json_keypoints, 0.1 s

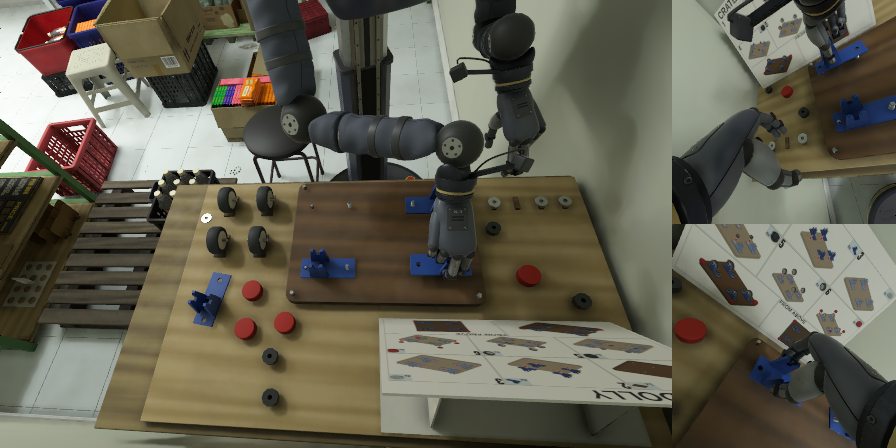R 579 -33 937, 1 -2 -100, 95 -30 1, 34, tips 14 24 126, 22 73 127, 3 73 129, -9 33 67, -19 34 61. L 408 139 972, -2 1 -100, -100 -2 2, 63, tips 15 -8 124, 21 -85 125, 4 -86 125, -9 -33 67, -20 -34 61. Camera 801 -253 1548, -51 4 -86, 25 96 -11
{"right": {"points": [578.1, -30.5, 1056.6, 553.3, -24.7, 936.3, 604.5, -40.6, 936.9], "thumb": [14.2, 24.1, 126.2], "index": [21.6, 72.6, 127.5], "middle": [3.0, 72.7, 128.7], "ring": [-8.7, 33.3, 67.1], "little": [-19.4, 34.3, 60.8]}, "left": {"points": [410.9, 138.4, 1092.4, 366.8, 138.7, 973.4, 449.5, 140.3, 971.5], "thumb": [15.3, -7.9, 124.4], "index": [21.0, -85.5, 125.4], "middle": [4.1, -85.9, 125.3], "ring": [-8.8, -33.1, 67.2], "little": [-19.6, -34.1, 61.1]}}

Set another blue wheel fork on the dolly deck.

{"right": {"points": [576.9, -28.0, 1052.8, 559.2, -25.9, 932.6, 596.2, -37.8, 933.2], "thumb": [17.2, 65.3, 111.0], "index": [20.2, 53.2, 122.7], "middle": [3.9, 54.5, 122.8], "ring": [-8.8, 33.3, 67.2], "little": [-18.8, 34.4, 60.6]}, "left": {"points": [410.7, 138.3, 1092.5, 366.6, 138.6, 973.5, 449.4, 140.3, 971.6], "thumb": [15.3, -7.3, 124.8], "index": [21.0, -86.0, 125.2], "middle": [4.1, -85.8, 125.3], "ring": [-9.0, -33.0, 67.4], "little": [-18.8, -34.3, 60.9]}}
